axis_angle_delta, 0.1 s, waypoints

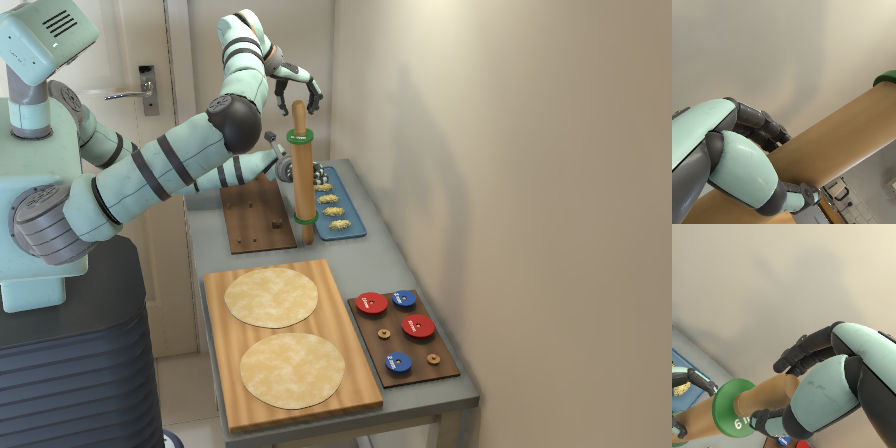R 530 60 348, 9 3 -100, 99 -10 8, 38, tips 13 14 105, 18 64 105, 4 64 106. L 547 70 179, -42 -87 26, -91 42 -7, 39, tips 15 -13 105, 18 -64 105, 3 -64 106. Base. Camera 139 -1233 979, 29 78 -56, 94 -33 3

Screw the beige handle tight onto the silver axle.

right position: -0.1 -0.1 -0.1; rotation: -0.08 -0.02 1.00 35.9; thumb: -0.1 -0.1 0.0; index: 0.0 0.0 0.0; middle: 0.0 -0.1 0.0
left position: 0.0 0.1 -0.2; rotation: 0.66 0.75 0.08 0.4; gripper: 2.4; thumb: 0.1 -2.5 -0.6; index: -0.1 1.4 -0.3; middle: 0.0 1.0 -0.3
base: 0.0 -0.1 0.0
